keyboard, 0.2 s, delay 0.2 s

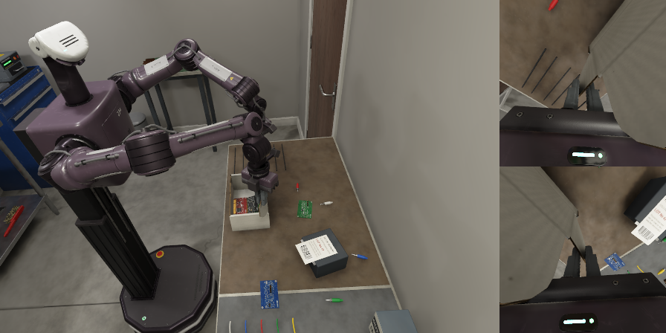R -27 732 659, 0 100 -7, 82 -4 -57, 8. L -29 733 947, 0 100 7, -81 5 -58, 11. Base. Camera 929, -6 66 75, 100 9 0

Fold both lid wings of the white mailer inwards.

R> a7 f2 w6 i1 e8 l1 x8 L> a7 f2 s6 q7 l1 x6
